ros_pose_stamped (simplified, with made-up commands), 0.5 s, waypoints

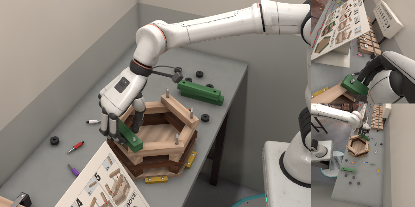R 625 96 161, -4 -5 -100, 70 71 -6, 33, tips 21 39 177, 34 93 178, 9 93 178, -14 61 79, -31 59 72. Base. Camera 424 879 969, 11 -75 -65, -99 -15 0
pose: {position: {x: 0.6247, y: 0.0960, z: 0.1614}, orientation: {x: -0.379, y: -0.925, z: 0.029, w: 0.010}}
gripper: {position: 0.0329}
thumb: {thumb_x: 0.0211, thumb_y: 0.0390, thumb_z: 0.1766}
index: {index_x: 0.0339, index_y: 0.0934, index_z: 0.1778}
middle: {middle_x: 0.0092, middle_y: 0.0931, middle_z: 0.1782}
ring: {ring_x: -0.0140, ring_y: 0.0606, ring_z: 0.0795}
little: {little_x: -0.0312, little_y: 0.0591, little_z: 0.0724}
base: {forward: 0.0000, left: 0.0000, turn_left: 0.000}

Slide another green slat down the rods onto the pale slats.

pose: {position: {x: 0.5910, y: 0.0188, z: 0.2034}, orientation: {x: -0.586, y: -0.809, z: 0.025, w: 0.016}}
gripper: {position: 0.0457}
thumb: {thumb_x: 0.0212, thumb_y: 0.0323, thumb_z: 0.1766}
index: {index_x: 0.0339, index_y: 0.0995, index_z: 0.1778}
middle: {middle_x: 0.0092, middle_y: 0.1003, middle_z: 0.1782}
ring: {ring_x: -0.0138, ring_y: 0.0573, ring_z: 0.0898}
little: {little_x: -0.0306, little_y: 0.0560, little_z: 0.0803}
base: {forward: -0.0001, left: 0.0001, turn_left: 0.000}
